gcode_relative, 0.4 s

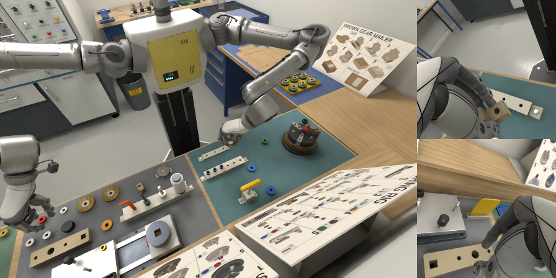R 474 -614 169, 0 1 -100, 71 -70 0, 10, tips 16 33 135, 17 71 136, 7 47 81, -11 43 71. L 462 62 109, 0 0 -100, 64 77 0, 17, tips 16 -34 134, 26 -67 135, 6 -66 135, -11 -46 60. Camera 897 -240 732, -60 27 -75, 47 88 -6

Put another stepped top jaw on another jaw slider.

T1 G91 G1 X0.1 Y0.2 Z0.0 A0.0 B0.0 C0.0 S10.6
T2 G91 G1 X16.8 Y93.0 Z10.3 A0.2 B-0.3 C10.5 S1.8
T2 M100 (thumb) -1.0 0.1 0.0
